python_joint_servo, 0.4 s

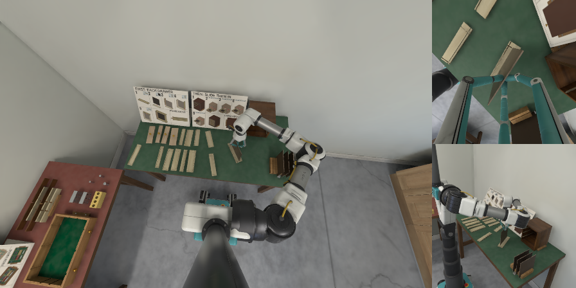R joints 73 37 -85 97 -105 88 -58, 485 -96 156, 0 -3 -100, 47 -88 2, 0, tips 0 -7 198, 4 3 198, -3 3 199. Torso joints 479. Base. Camera 37 0 1181, 39 5 -92, 12 -99 0
arm.servo_j([1.278, 0.645, -1.476, 1.692, -1.830, 1.542, -1.016])
arm.gripper.move(0.000)
arm.move_thumb(0.000, -0.007, 0.198)
arm.move_index(0.004, 0.003, 0.198)
arm.move_middle(-0.003, 0.003, 0.199)
torso.move(0.479)
base.move(0.000, 0.000, 0.000)

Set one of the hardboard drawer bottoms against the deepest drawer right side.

arm.servo_j([1.277, 0.613, -1.482, 1.700, -1.839, 1.554, -0.975])
arm.gripper.move(0.049)
arm.move_thumb(0.000, 0.021, 0.185)
arm.move_index(-0.030, -0.018, 0.177)
arm.move_middle(0.031, -0.019, 0.177)
